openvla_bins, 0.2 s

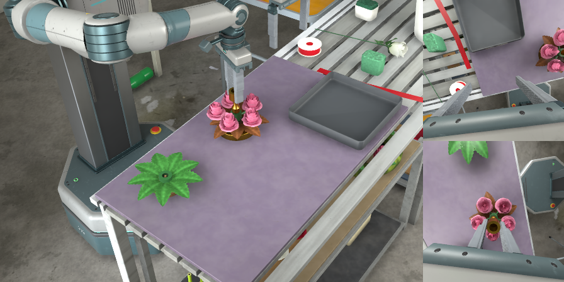R 67 -133 1561, 7 74 67, -43 -58 69, 35. L 238 -328 1697, 7 74 67, -73 49 -47, 128. Base. Camera 1086, -7 -74 -67

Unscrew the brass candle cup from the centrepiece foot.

128 128 128 122 65 72 0 128 128 128 128 128 128 255 128 128 128
